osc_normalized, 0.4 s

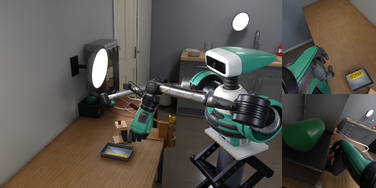R 578 -601 33, 13 -39 -91, -57 -78 25, 10, tips 14 30 105, 18 65 107, 7 45 64, -10 42 57, -22 41 52. L 586 83 228, 9 -49 -87, -52 -77 37, 12, tips 18 -27 106, 18 -66 108, 6 -43 74, -10 -40 66, -21 -39 59. Base. Camera 813 839 720, -31 -88 -37, -95 32 2

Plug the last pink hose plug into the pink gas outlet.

[-0.020, 0.018, 0.015, -0.022, 0.023, 0.000, 0.72, 0.009, 0.004, -0.003, -0.006, -0.011, 0.003, 0.000, -0.006, 0.039, 0.007, -0.014, 0.032, -0.001, 0.002, 0.019, 0.000, 0.000, 0.000, 0.000, 0.000, 0.000, 0.74, 0.000, 0.000, 0.000, 0.000, 0.000, 0.000, 0.000, 0.000, 0.000, 0.000, 0.000, 0.000, 0.000, 0.000, 0.000, 0.000, 0.000, 0.000]
